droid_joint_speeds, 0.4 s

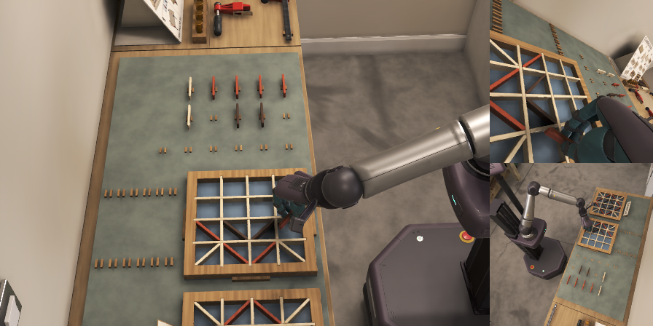R joints -67 40 -53 88 -10 55 72, 553 171 66, -4 -11 -99, 73 -69 4, 1, tips 15 40 124, 24 55 126, 7 56 125, -10 43 56, -22 42 51. Torso joints 570. Base. Camera 658 1020 1254, -1 -64 -77, -100 3 -2

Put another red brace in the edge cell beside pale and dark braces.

[0.00, 0.05, 0.02, -0.06, 0.03, 0.05, 0.05, 1.00, 0.000, 0.000, 0.000, 0.000, 0.000, 0.000, 0.000, 0.000, 0.000, 0.000, 0.000, 0.000, 0.000, 0.000, 0.000, 0.000, 0.000, 0.000, 0.000]
